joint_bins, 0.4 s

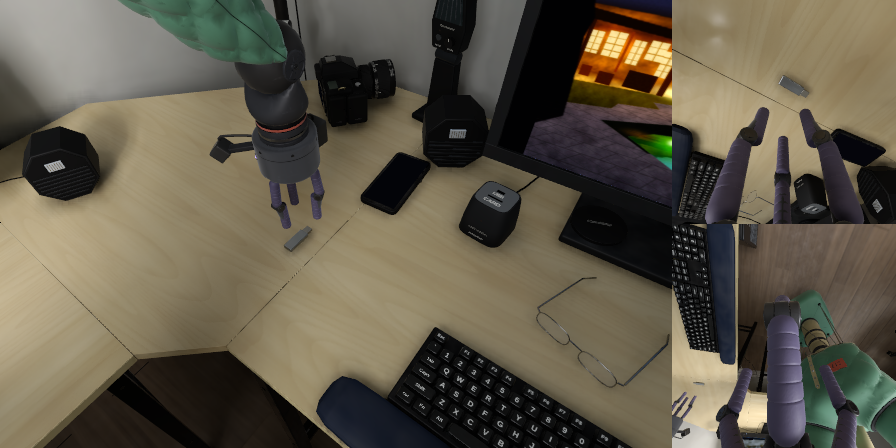R joints -26 21 24 86 -21 60 38, 495 2 316, 0 0 -100, 0 -100 0, 102. L joints 56 35 6 84 -17 40 -32, 348 659 99, 0 0 -100, -21 98 0, 42. Torso joints 257. Camera 379 222 561, 3 65 -76, 99 -12 -6

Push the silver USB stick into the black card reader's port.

128 128 128 128 128 128 128 255 137 140 132 122 127 116 120 105 128
